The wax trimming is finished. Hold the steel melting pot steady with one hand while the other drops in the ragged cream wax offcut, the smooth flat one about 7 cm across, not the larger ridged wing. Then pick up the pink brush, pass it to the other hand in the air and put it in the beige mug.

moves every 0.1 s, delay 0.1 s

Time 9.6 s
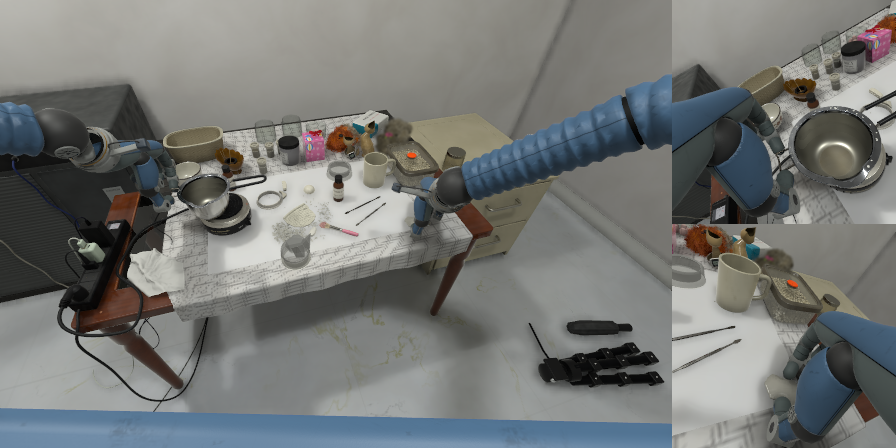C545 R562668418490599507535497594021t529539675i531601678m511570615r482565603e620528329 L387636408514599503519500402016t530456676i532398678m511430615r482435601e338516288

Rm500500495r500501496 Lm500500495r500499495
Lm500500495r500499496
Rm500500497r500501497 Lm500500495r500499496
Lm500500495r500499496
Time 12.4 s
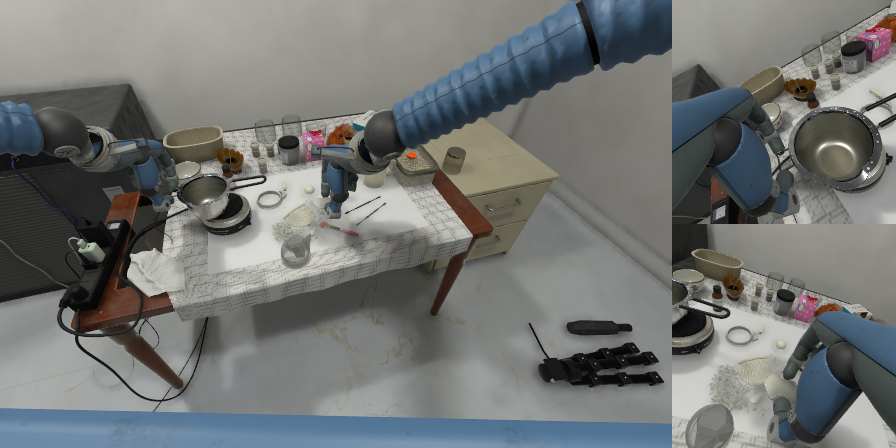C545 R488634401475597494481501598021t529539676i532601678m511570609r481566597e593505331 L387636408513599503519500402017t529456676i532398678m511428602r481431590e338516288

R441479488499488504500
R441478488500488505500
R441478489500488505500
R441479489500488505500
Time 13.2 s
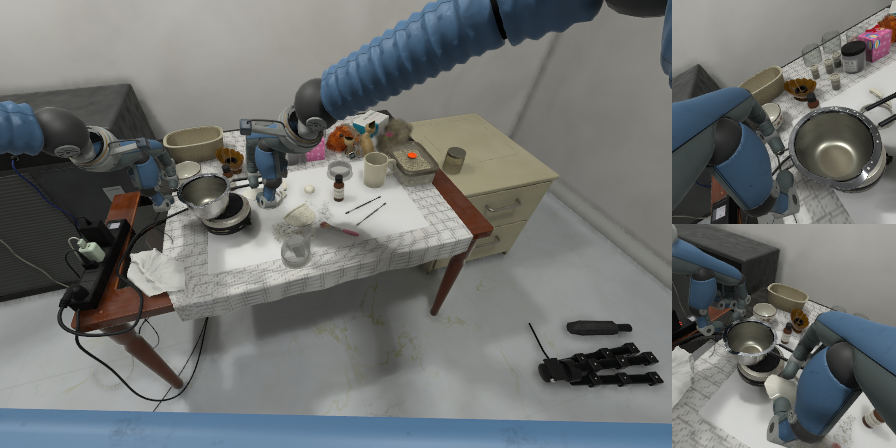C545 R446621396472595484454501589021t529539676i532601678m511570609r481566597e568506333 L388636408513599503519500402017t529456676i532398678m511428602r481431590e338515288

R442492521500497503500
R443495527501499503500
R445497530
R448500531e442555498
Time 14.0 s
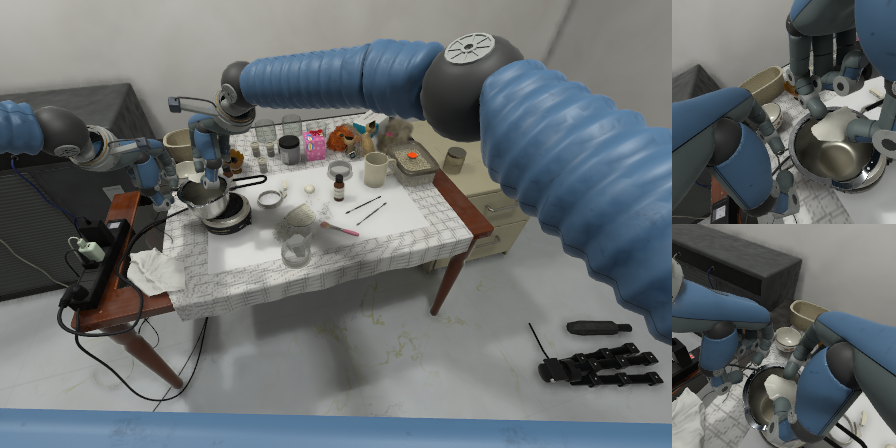C545 R411625411472594481450503586021t529539676i532601678m511570609r481566597e536538333 L388636408514599503519500402017t529456676i532398678m511428602r481431590e339515288

R499520503
Lt502494498
hold
hold
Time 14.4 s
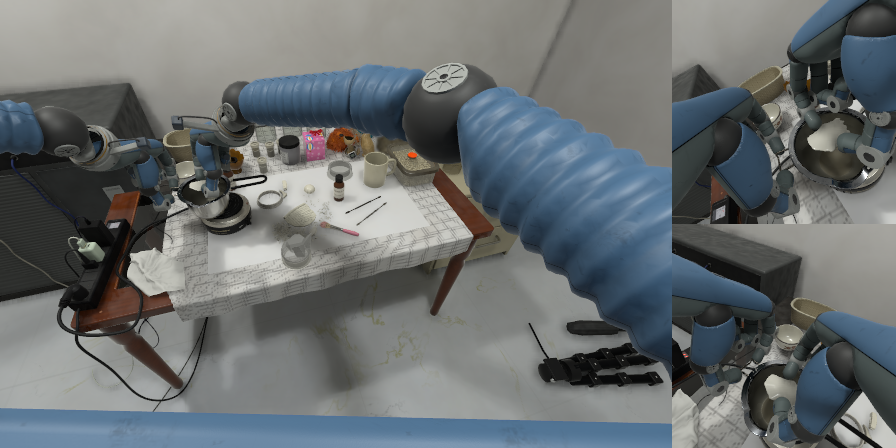C545 R410630413470594483451500587021t529539676i532601678m511570609r481566597e535542333 L388636408514599503519500402017t530456676i532398678m511428602r481431590e338515288

R502499498
hold
Rt500502500i500498500
Rt500499500i500499500
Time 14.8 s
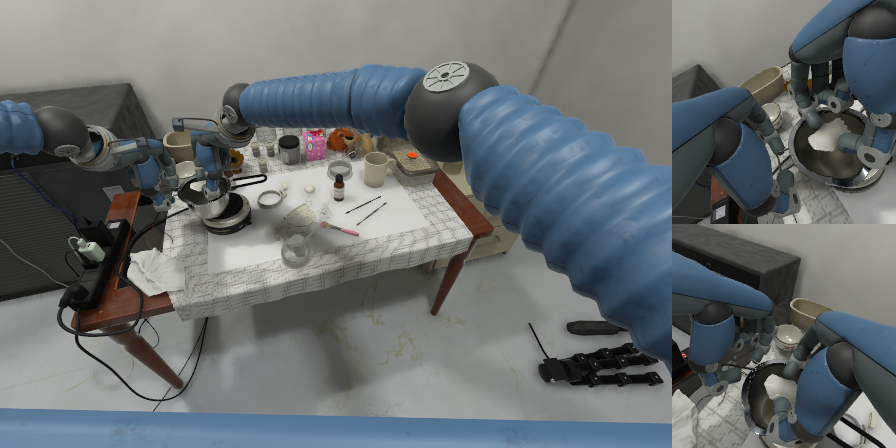C545 R410630413470594483451500587021t529539676i532601678m511570609r481566597e535541333 L388636408514599503519500402017t530456676i532398678m511428602r481431590e339515288

Rt499497503i500502500
Rt498496505i499503499
Rt498495509i499506500m500500501r500500501
Rt499501501i499509500m500500505r500499505
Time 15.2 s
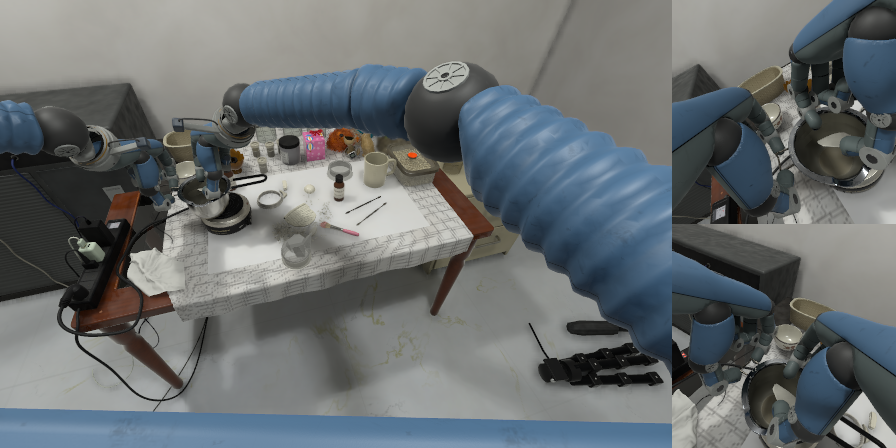C545 R410630413470594483451500587028t527534682i531604678m511570609r481566597e535541333 L388636408514599503519500402017t530456676i532398678m511428602r481431590e339515288

Rt502503496m500500507r500499507
Rt502505493m500500507r500499506
Rm500500505r500500504
hold
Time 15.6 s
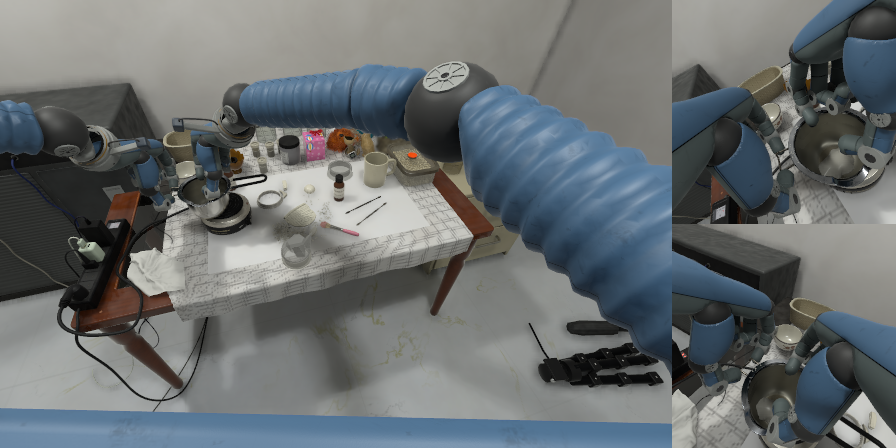C545 R410630413470594483451500587026t529539677i530611678m511570618r482565605e535541333 L388636408514599503519500402017t530456676i532398678m511428602r481431590e338515288

Rt500500499r500500502
Rm500500501
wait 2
R502490498
R503482498 Lt500496499i501504499
R509469499500501501500 Lt500499500i500501500
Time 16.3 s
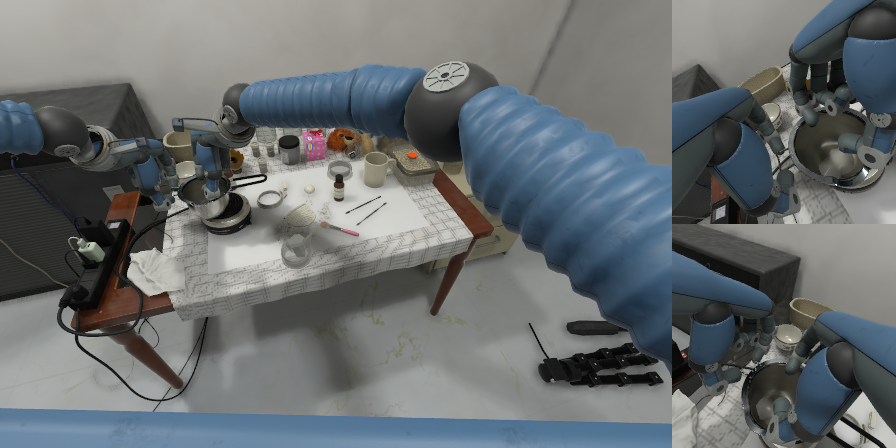C545 R410629412470594483451500587026t529538676i530611678m511570620r482565607e535540333 L388636408514599503519500402017t530456676i532398678m511428602r481431590e339515288

R517461499500502502500e518482505 Lt500501500i500499500
R534460501500505505500 Lt500502500i500498500
R550465502500508508500 Lt500503500i499497499
R562473503499510510500 Lt500504500i499496499
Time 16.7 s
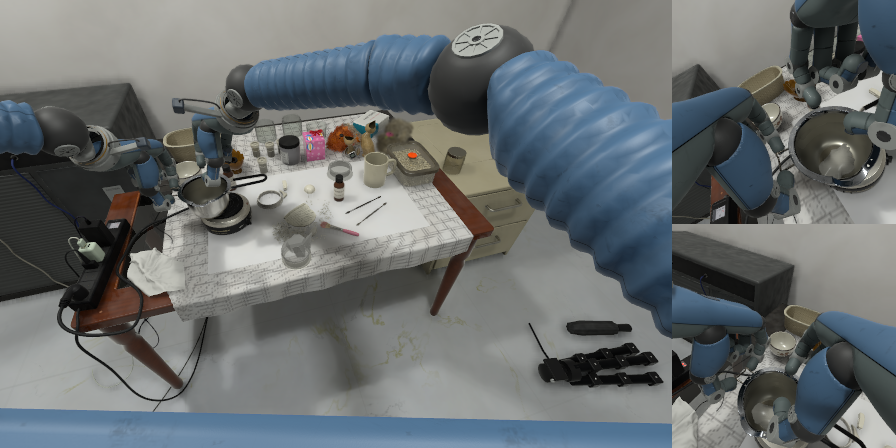C545 R417618413466593485455497589026t529539676i530611678m511570620r482565607e549526335 L388636408514599503519500402020t530458676i531395679m511428602r481431590e339515288

R565478502499510511500e562466502 L501497499t499506503i498491502m500502508r500503507
R561483501498509510500e551473499 L501493499t500504502i499493503m500501509r500502508
R556488500498508508500e541478497 L500488499m500500510r500502509
R551492499498507507500e537485497 L502481497t500492498i501511498m500500511r500502511
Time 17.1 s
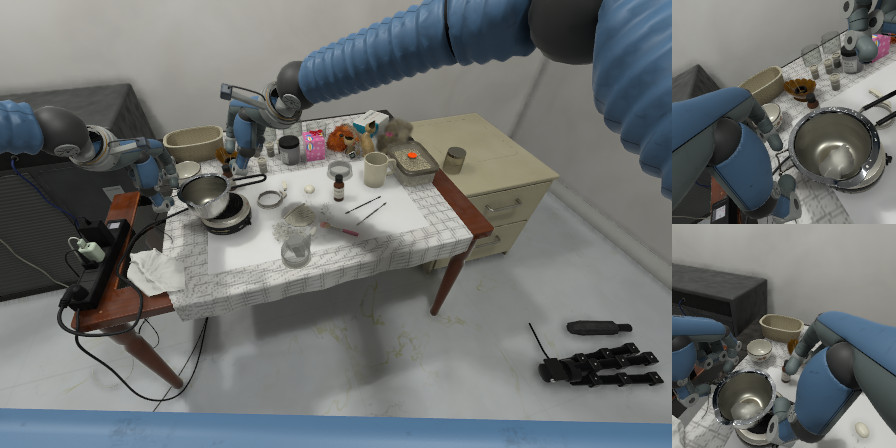C545 R438610416451587491467492594026t529539676i530611678m511570620r482565607e567508334 L388635408514599503519500402030t529464678i530387681m511429610r482434597e338515287

R546495498498507506500e544502501 L505476495501501501500t500487498
R544497498499507506500e560526506 L509473493500502501500i501508498
R545499497499507507500e567539506 L513472490500504501500t500494499i501506499
R552502497498508508500 L524473481500508502500t500497500i501504500m500500501e499492493
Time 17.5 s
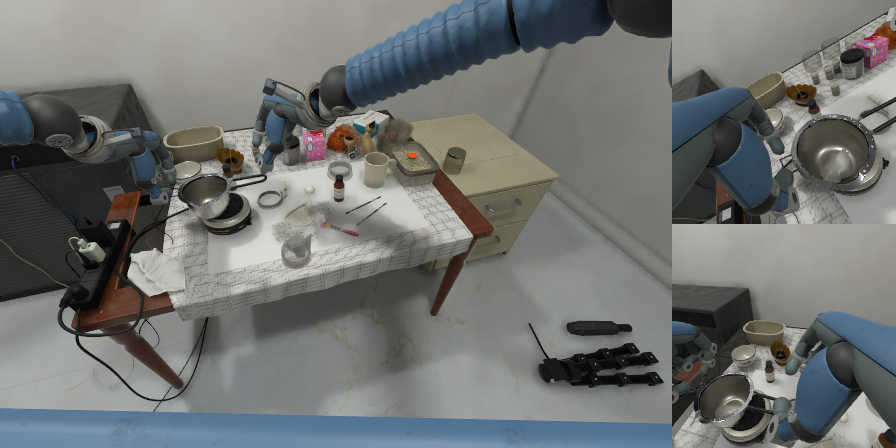C545 R453608417444583495477490597026t529539676i530611678m511570620r482565607e588514335 L389628407513599503518501402012t530452676i531398678m511430619r482436607e337511284

R558502498498509510500 L537476472501512503500t500499500
R563502499498510511500 L549481468501515504500t500499500i500501500
R566503500499510512500 L557487472500515504500t500502500i500501500
R568503501499510512500 L562495482499514503500t500499499i500504499m500500497r500499497
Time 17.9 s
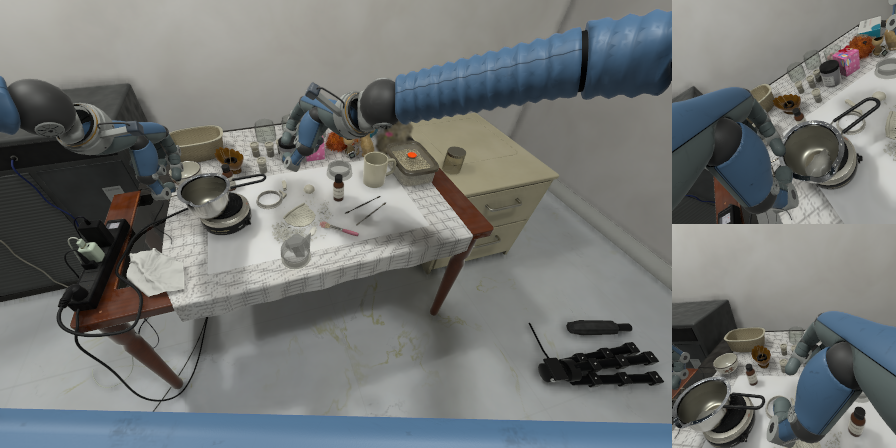C545 R472607418435576502490489599026t529539676i530611678m511570620r482565607e615530331 L402620398510599504504504400008t530450676i532401678m511430620r482436607e336508281

R568505502499510512500 L564502491499512502500t500499500i500501500m500500499r500500499
R568505503499510512500e556543470 L565508499499510502500t500496499i500502499m500500498r500500498e533493544
R567506502499510512500e551541467 L565511504500509501500t500499500i500498500m500500502r500500502
R567506502499511512500e548541464 L565512508501508501500
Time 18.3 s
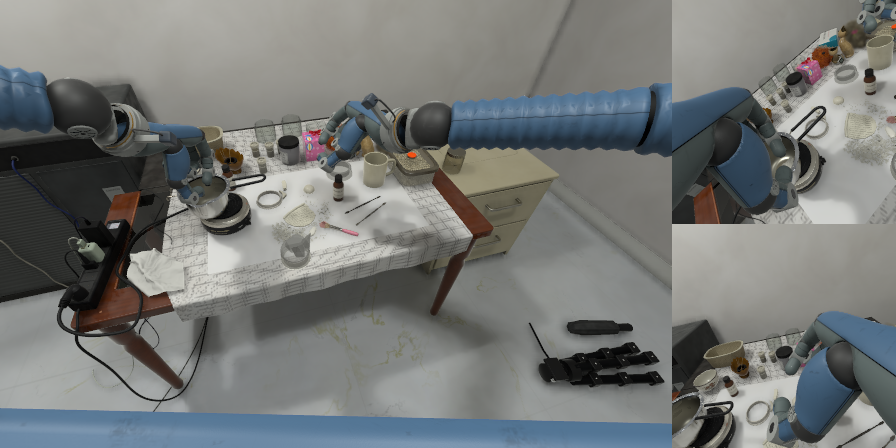C545 R495608420426567511505489599026t529539676i530611678m511570620r482565607e636546321 L423621396506600502490503401005t530448675i532403678m511430618r482435605e346504294

R567507502499511512500e542542463 L565512509501507500500
R566508502499511512500e539540461 L564511509501507500500
R566509502500510512500e535538460 L564511509501507500500
R561510502500510512500e529541461 L564512509502507501500
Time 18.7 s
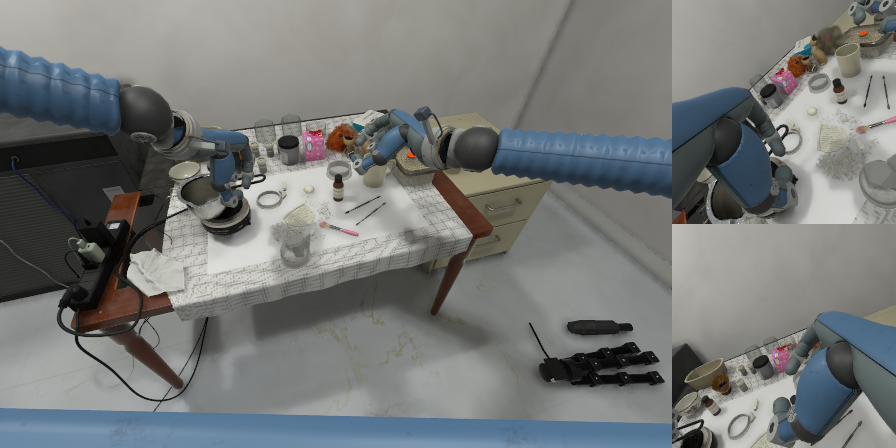C545 R517610422420556521519491598026t529539676i530611678m511570620r482565607e651560306 L445626399505600501481502402007t530448676i532401678m511430620r482435607e360504309

R556510502500509510500e523544462 L564513510502507501500
R543507501500507508500e514540470 L564513510502507500500
R531505501500506506500e508533477 L563515510502507500500
R516503500e502520489 L561518510502506500500
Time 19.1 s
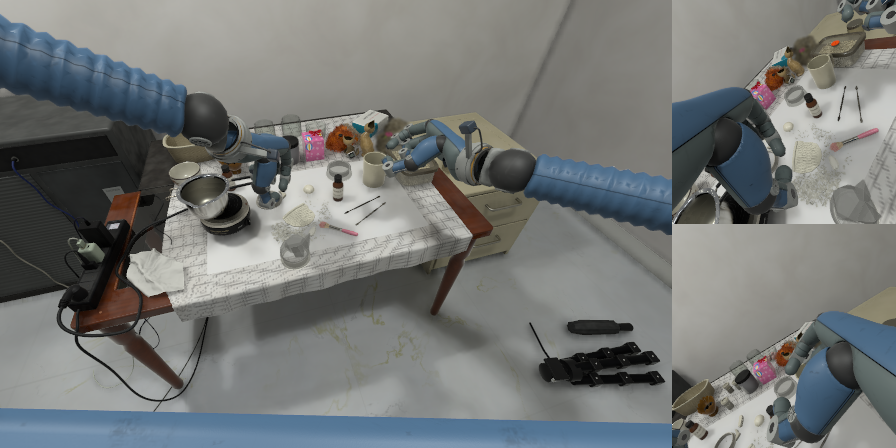C545 R535613423417547529530494595026t529539676i530611678m511570620r482565607e658572294 L467631403503600501473502404007t530448676i532401678m511430620r482435607e377506322

Re498512497 L560520510502506500500
L558524509502506500500
R499498499 L555527508503506500500
L545533507503505500500
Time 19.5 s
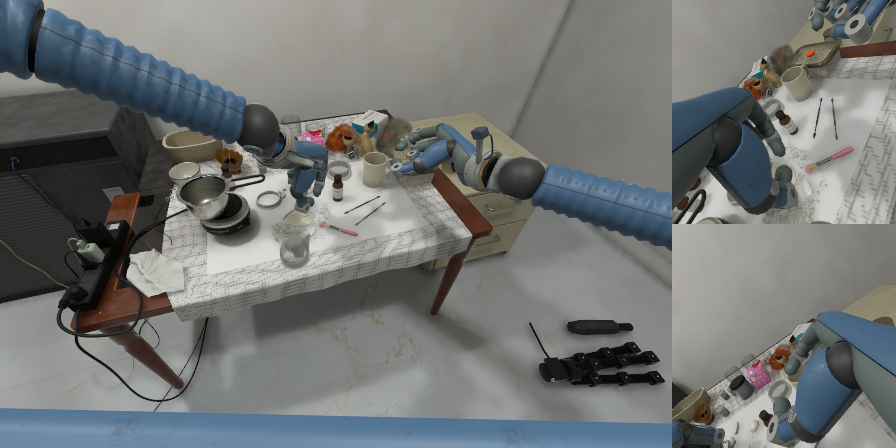C545 R538614424416545531532495595026t529539676i530611678m511570620r482565607e658575293 L487639407501600501466501406007t530448676i532401678m511430620r482435607e395512332

L532537505503504499500
L517534503
L507526501
L501514500
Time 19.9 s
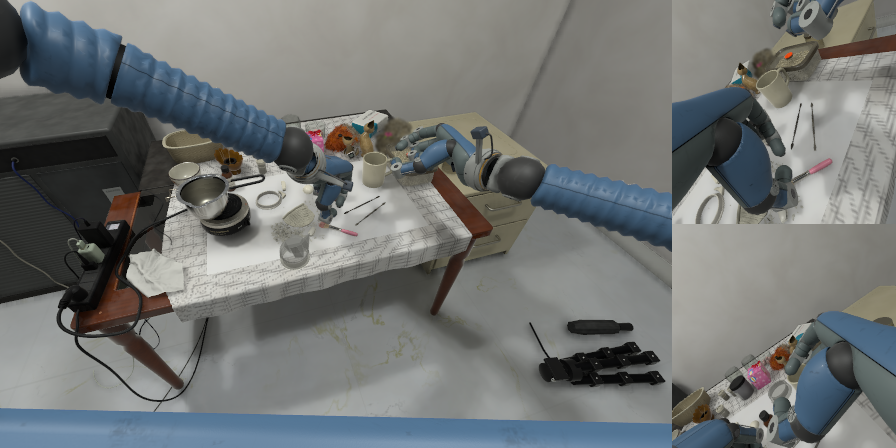C545 R537613423416545531532495595026t529539676i530611678m511570620r482565607e658575292 L498651408500600502462502408007t530448676i532401678m511430620r482435607e403522336

hold
hold
hold
L499499500500500500500
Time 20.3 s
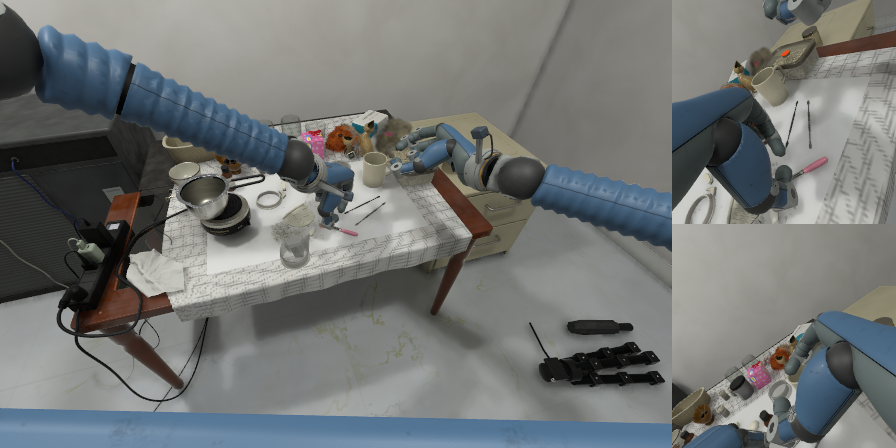C545 R538613423416545531532495595026t529539676i530611678m511570620r482565607e658575293 L499654409501600504462504408007t530448676i532401678m511430620r482435607e402525337

hold
hold
L499498499
hold
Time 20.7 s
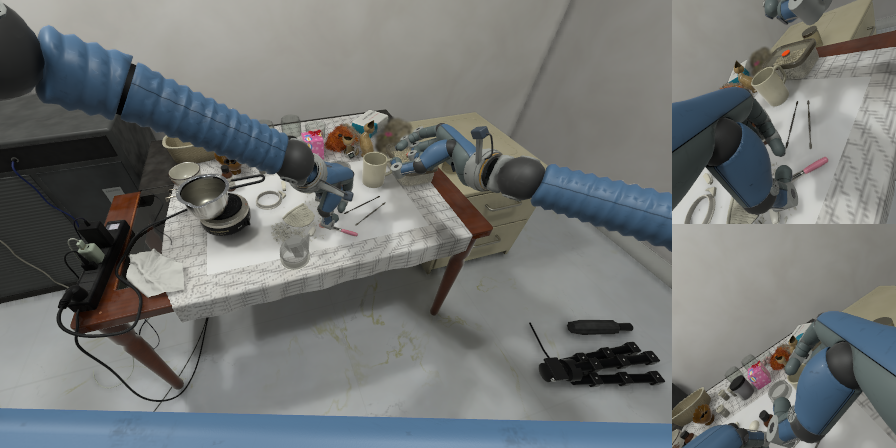C545 R538613424416545531532495595026t529539676i530611678m511570620r482565607e658575293 L499654409501600503462504408007t530448676i532401678m511430620r482435607e402524337

R498498499 L498498498
R497498498 L497498499
L497499499
hold
R499498499
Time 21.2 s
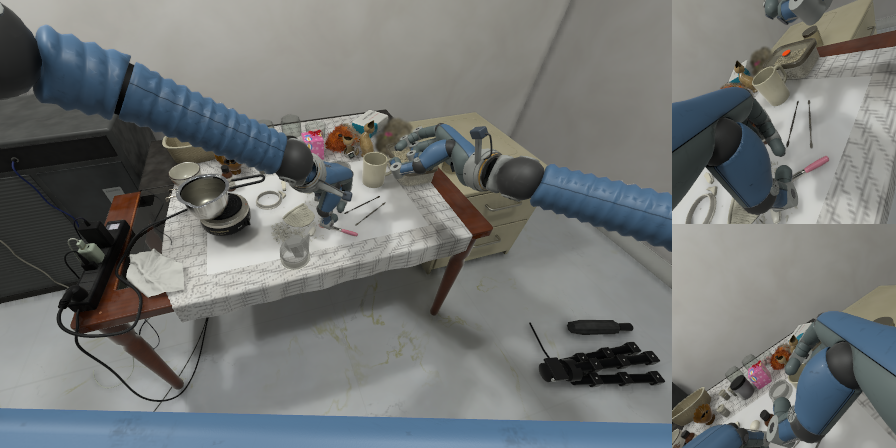C545 R537613423416545531532495595026t529539676i530611678m511570620r482565607e658575293 L498654409501600503462504408007t530448676i532401678m511430620r482435607e402524337

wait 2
Rt500500501i499501501
Rt500494508i498509510
Rt499478519i496528520
Rt500458520i497544517
Rt500454510i500536507
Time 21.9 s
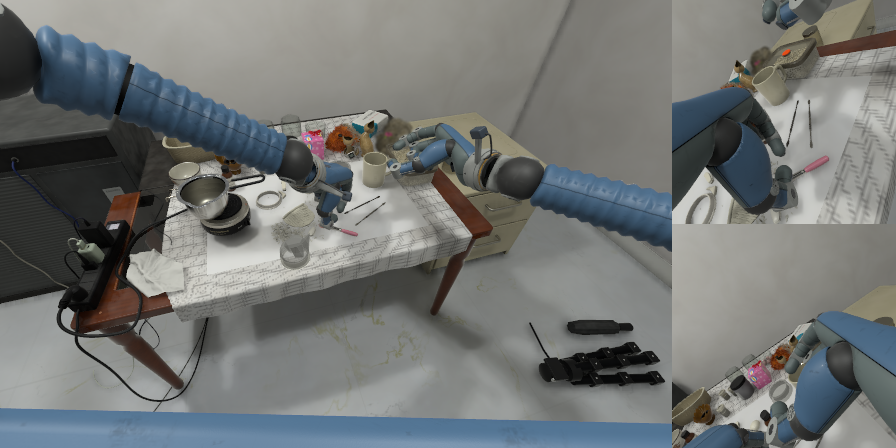C545 R537613423416545531532495595054t529522692i526635697m511570620r482565607e658575293 L498654409501600503462504408007t530448676i532401678m511430620r482435607e402524337

Rt498470500i501517500
Ri501509498
Rt498496499
Ri500504499
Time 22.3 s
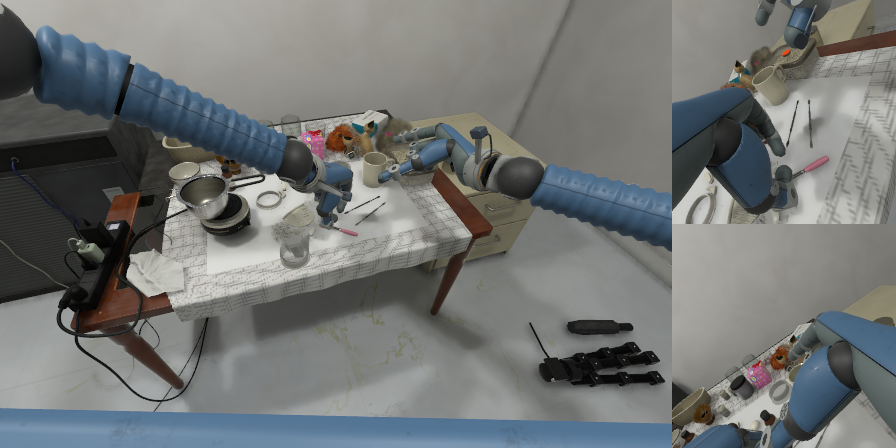C545 R537613423416545531532495595108t527484696i527665698m511570620r482565607e658575293 L498654409501600503462504408007t530448676i532401678m511430620r482435607e402524337

hold
hold
hold
Rt500514502i499492502 L499504499
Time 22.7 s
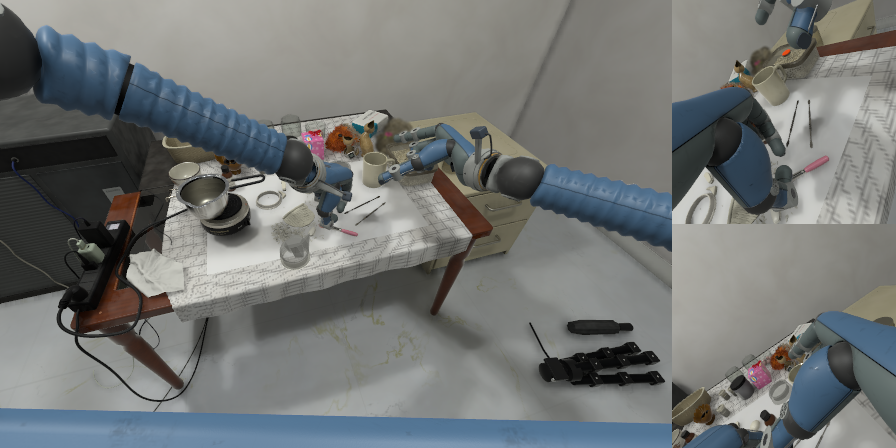C545 R537613423416545531532495595110t526483696i527666698m511570620r482565607e658575293 L498654409501600503462504408007t530448676i532401678m511430620r482435607e402524337

Rt500518502i499488502 L498510500500499500500
Rt500514501i500487501 L498520500
Rt500510499 L498527501
Rt500510500i500498498 L499528500
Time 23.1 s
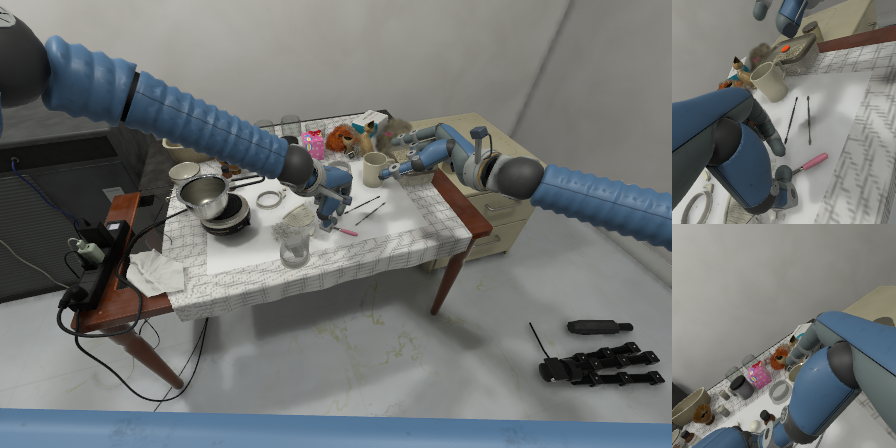C545 R537613423416545531532495595081t527502698i527648701m511570620r482565607e658575293 L498660409501600503462503407007t530448676i532401678m511430620r482435607e403529338

Rt500512500i500493499 L499524500
Rt500512500i500490500 L499517499
Rt500510500i500490500 L499512498
Rt500509500i500489500 L499506499
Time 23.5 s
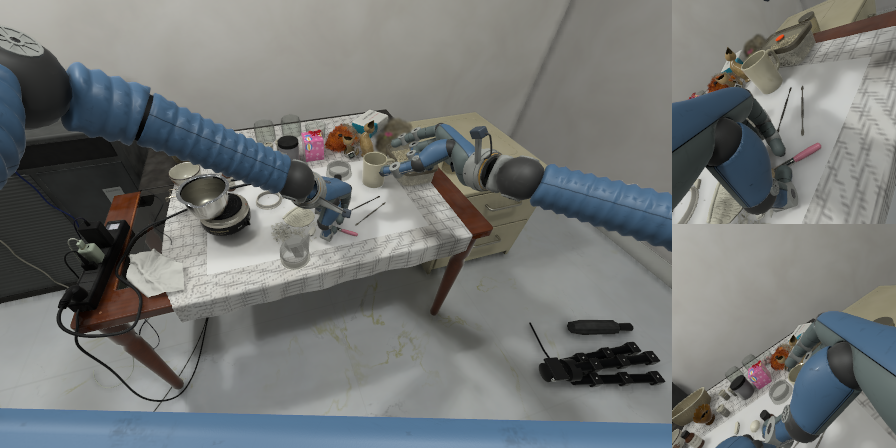C545 R537613423416545531532495595062t526517698i527639700m511570620r482565607e658575293 L498668409501600503462503407007t530448676i532401678m511430620r482435607e404535338

Rt500509500i500490500
Rt500508500i500489500
Rt500508500i500489500
Rt500508500i500488500 Li499500501
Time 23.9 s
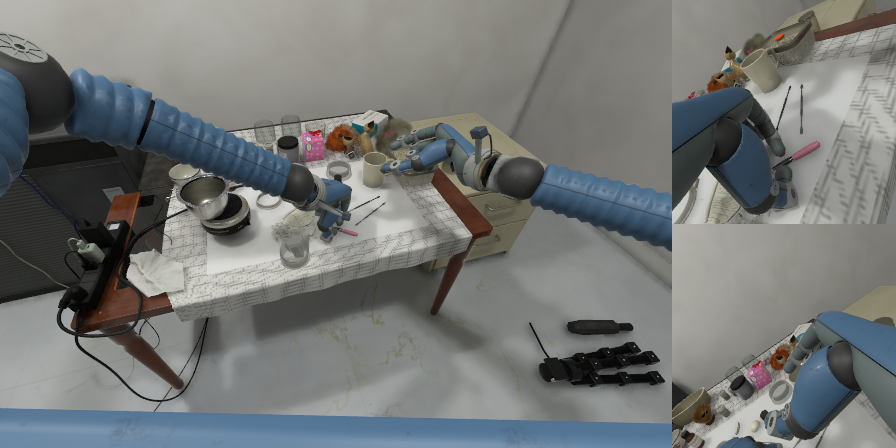C545 R537613423416545531532495595044t526527698i527624700m511570620r482565607e658575293 L498669409501600503462504407007t530449676i532402678m511430620r482435607e403536339

Rt500509500i501487500 Lt500499501
Rt500509500i501487500
Rt500511500i501486500
Rt500512500i500493500 Lt500495500i500504501
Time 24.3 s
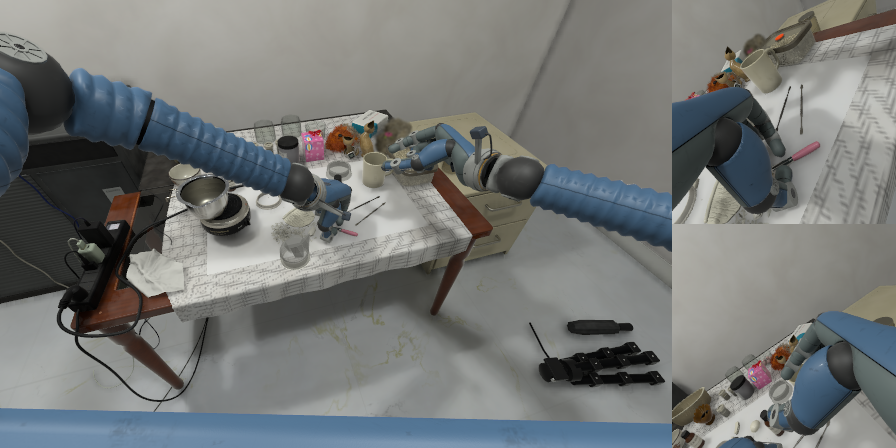C545 R537613423416545531532495595024t526539698i528608700m511570620r482565607e658575293 L498668410501600503462504407006t530448676i532402678m511430620r482435607e403536339

Rt500505500i501493500
Rt500504500i500496500 Li501505500
Rt500501499i500497499 Lt500497500i501506500
Rt500506498i500494498m500500497r500500497 Lt500497500
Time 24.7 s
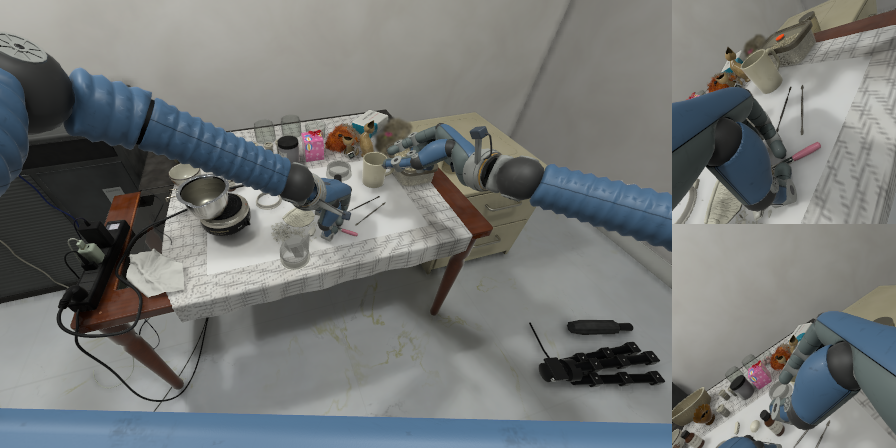C545 R537613423416545531532495595013t527546698i528601700m511570620r482565607e658575293 L498668410501600504462504407000t530443676i533407679m511430620r482435607e403536339

Rt500502500i500500499m499500500r500499500 Lt500497500i500505500
Ri500502501m500500501r500500501 Lt500496500i500505500
Lt500501500i500501500
Lt500498499i500503499m500500499r500500499
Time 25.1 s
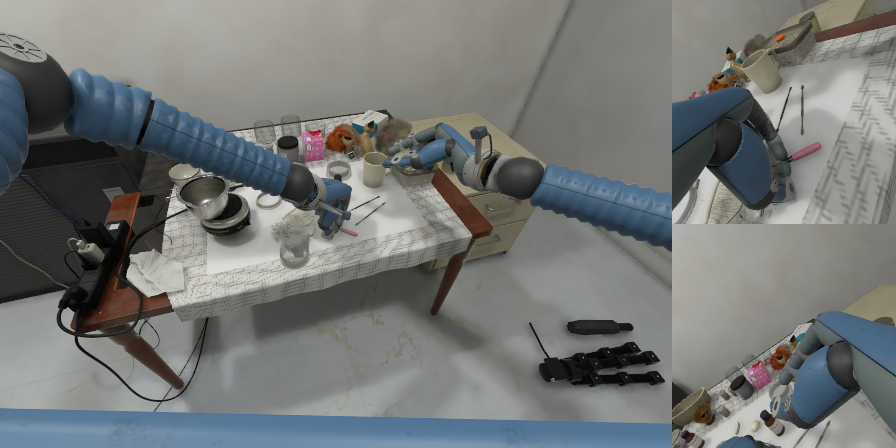C545 R537613423416545531532495595011t527548698i529601700m511570620r482565607e658575293 L498668410501600504463504407000t530441677i533411679m511430620r482435607e403536339

Lt500496498i501504498m500500496r500500496
Lm500501495r500500495
Lm500501495r500500495
Lm500500495r500500495
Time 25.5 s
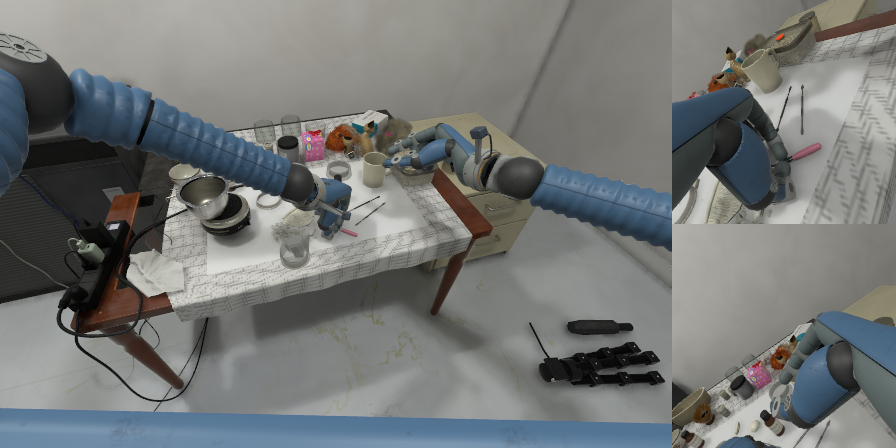C545 R537613423416545531532495595011t527548698i529601700m511570620r482565607e658575293 L498668410501600504463504407000t529440676i533411678m511431614r482435602e403536339

Lm500500496r500499496
Lm500499496r500499497
hold
hold
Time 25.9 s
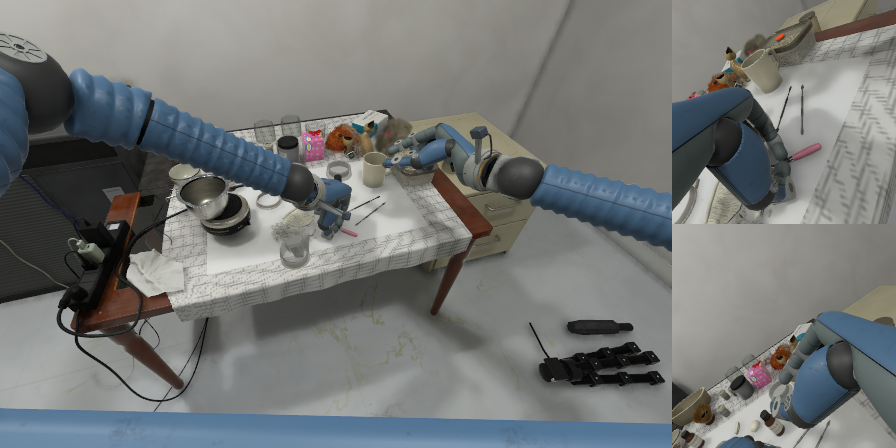C545 R537613423416545531532495595011t527548698i529601700m511570620r482565607e658575293 L498668410501600504463504407000t529440676i533411678m511430609r482434597e403536338

hold
hold
hold
hold
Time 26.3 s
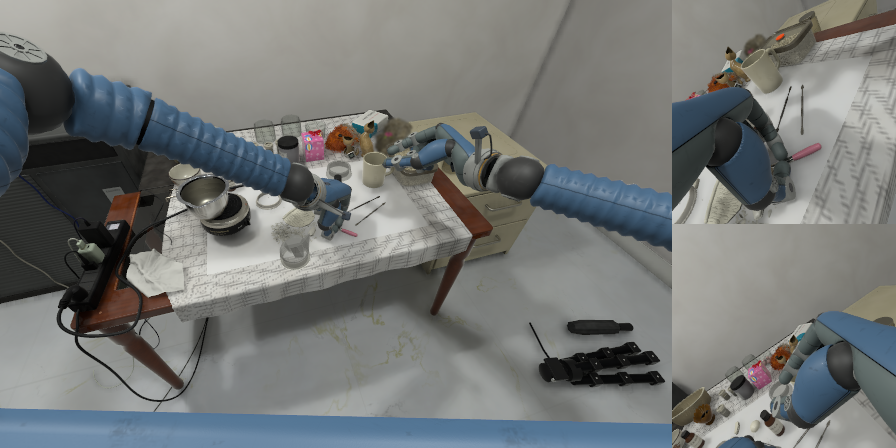C545 R537613423416545531532495595011t527548698i529601700m511570620r482565607e658575293 L498668410501600504463504407000t529440676i533411678m511429609r482434597e403536338

hold
hold
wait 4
L499496498
L499490498
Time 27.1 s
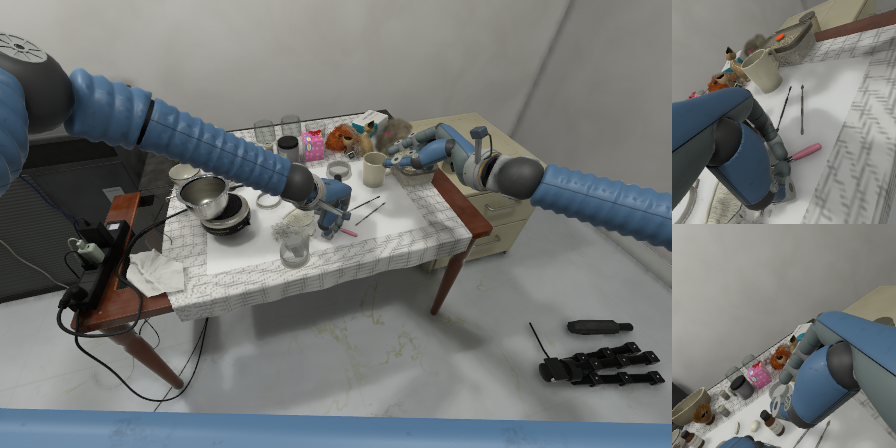C545 R537613423416545531532495595011t527548698i529601700m511570620r482565607e658575293 L498668410501600504463504407000t529440676i533411678m511429609r482434597e403536338

L499480498
L500469500500499499500
R499498499 L502458505498499496500t501496498i501504498m500500498r500499498
L504451510496498492500i501505498m500499496r500499497
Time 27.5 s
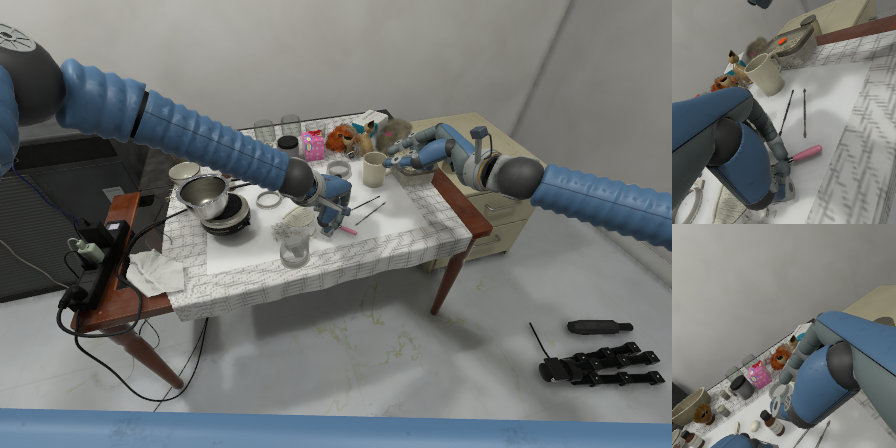C545 R537613423416545531532495595011t527548698i529601700m511570620r482565607e658575293 L498661410502600504463504407000t529440676i533412678m511429609r482434597e402530337

L506451519494497487500t501495498m500499496r500499496
L509455524493496483500m500499496r500499496
L510461528492495481500m500500497r500498497
L511462529493495480500e497503500
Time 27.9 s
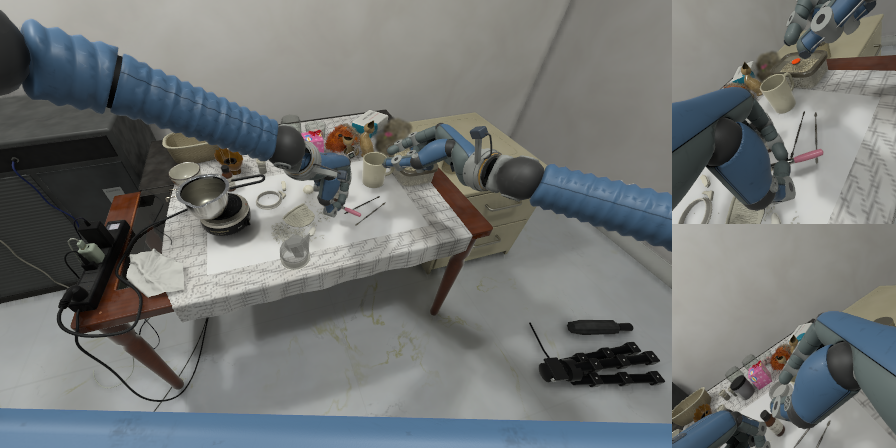C545 R537613423416545531532495595011t527548698i529601700m511570620r482565607e658575293 L501646416517598497467503406000t529440676i534412679m511428603r481432592e399522335

R498498499 L511463530493495479500e495511501
R498498500e496505504 L511463529494495479500e487526502
Re495505504 L510466528494494480500e485537502
L509470524495495482500
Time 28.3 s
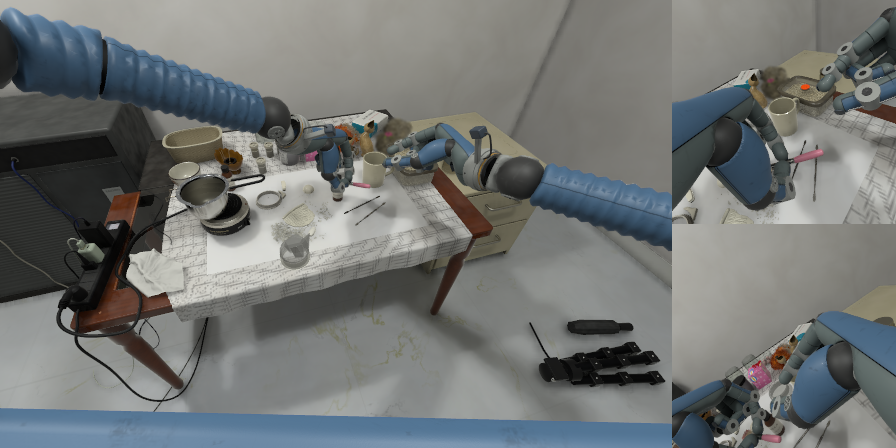C545 R537613424416545531532495595011t527548698i529601700m511570620r482565607e658576293 L507633426540591489472501404000t529440676i534412679m511429602r481431591e395527335

L506478518496496486500
L504484512497497490500
L501491506499498494500
hold
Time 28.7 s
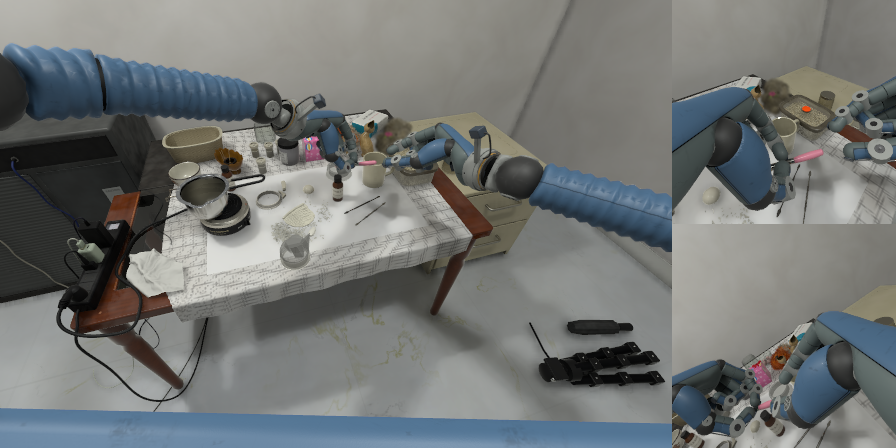C545 R537613424416545531532495595011t527548698i529601700m511570620r482565607e658576292 L510625432554583486477499403000t529440676i534412679m511429602r481431591e392536335

hold
hold
R499498499
hold
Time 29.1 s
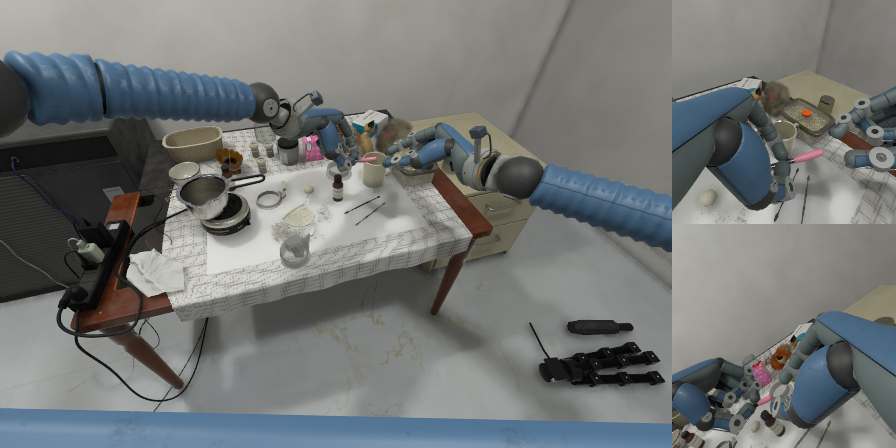C545 R537613424416545531532495595011t527548698i529601700m511570620r482565607e658576292 L510625433556582487477500403000t529440676i534412679m511429602r481431591e391536335

hold
hold
L501498498
hold
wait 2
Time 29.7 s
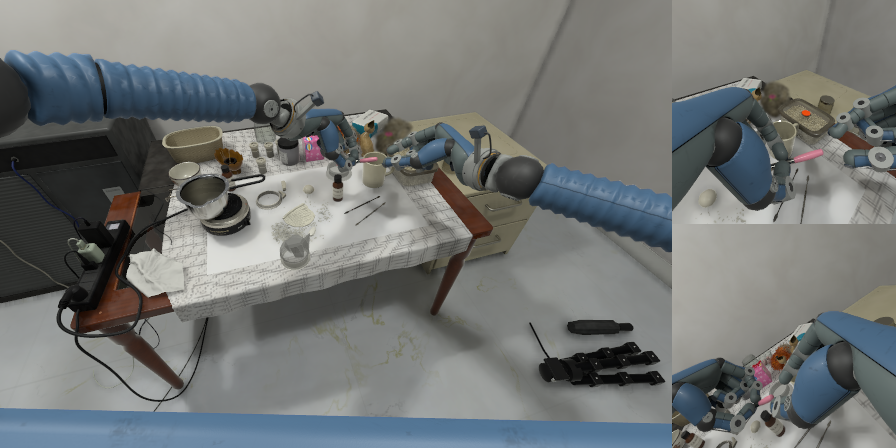C545 R537613424416545531532495595011t527548698i529601700m511570620r482565607e658576292 L511625432556582487477500403000t529440676i534412679m511429602r481431591e391536335

R496500500500500501500
R493503501501500503500e491519502
R488508503502499506500e485535500 L499498499
R485511505503500508500e479546499
R483511506503500507500e476546500
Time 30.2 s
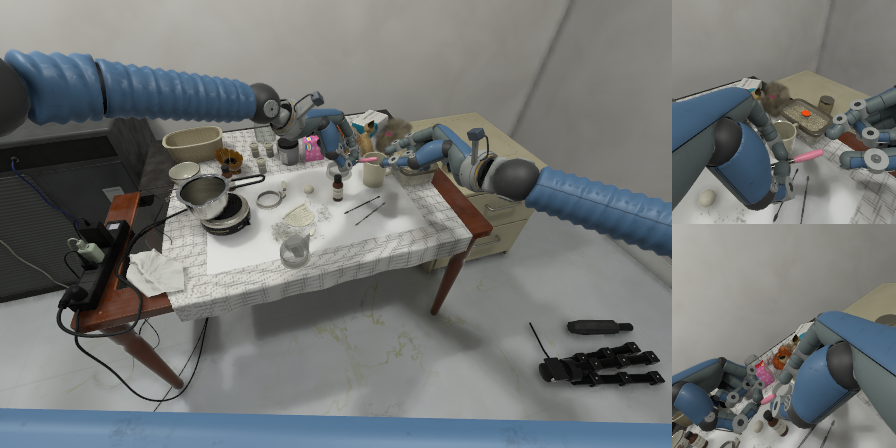C545 R534615424414541530531495595011t527548698i529601700m511570620r482565607e655584292 L511625433556582487477500403000t529440676i534412679m511429602r481431591e391536335

R482509506e476540502
R484506505501501502500e479530504
R486504504e482522505
R491502502
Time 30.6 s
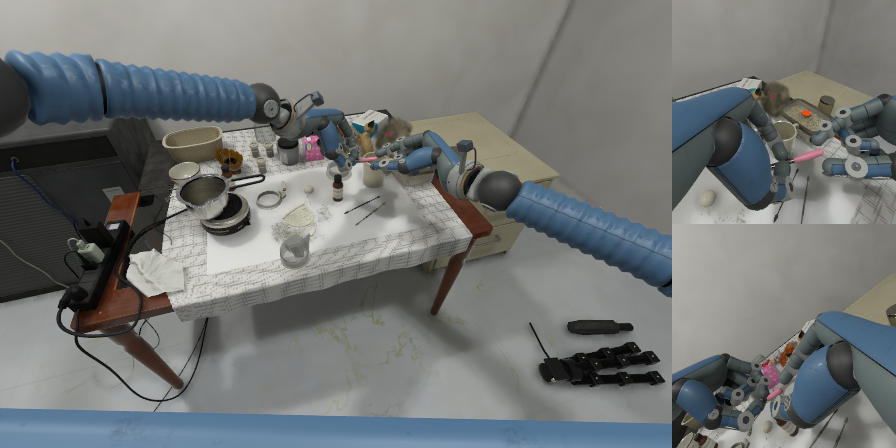C545 R528618427412536531531495595011t527548698i529601700m511570620r482565607e649595292 L511625433556582487477500403000t529440676i534412679m511429602r481431591e391536335

hold
hold
Rt500504500i500495500
Rt500505500i500494500
